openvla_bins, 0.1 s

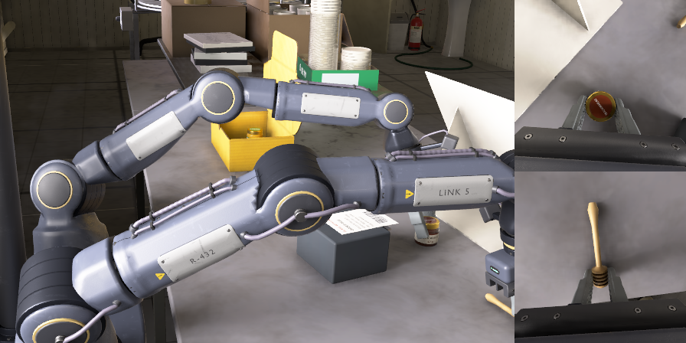R 394 217 928, 18 93 33, 93 -27 26, 21. L 313 102 1194, 31 95 10, -57 27 -78, 40. Base. Camera 532, 2 -94 -35

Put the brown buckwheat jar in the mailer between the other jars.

128 128 128 128 128 128 23 128 128 128 128 128 128 71 128 128 128
